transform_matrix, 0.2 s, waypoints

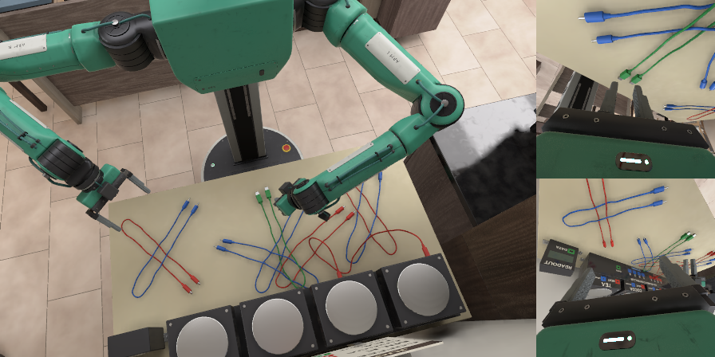R 426 -352 258, 34 36 -87, -72 69 0, 110. L 434 56 96, -41 -26 -87, 55 -84 0, 26. Base. Camera 801 -32 1098, -40 5 -91, 23 97 -4
right matrix: -0.602 -0.721 0.345 0.426 -0.624 0.693 0.360 -0.352 -0.498 0.001 -0.867 0.258; gripper: 0.110
left matrix: 0.730 0.548 -0.409 0.434 0.480 -0.837 -0.263 0.056 -0.486 -0.004 -0.874 0.096; gripper: 0.026
base: 0.000 0.000 0.000

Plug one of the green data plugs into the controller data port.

right matrix: -0.601 -0.721 0.345 0.426 -0.625 0.693 0.359 -0.352 -0.498 0.001 -0.867 0.258
left matrix: 0.805 0.370 -0.464 0.416 0.321 -0.929 -0.183 0.024 -0.498 -0.002 -0.867 0.088
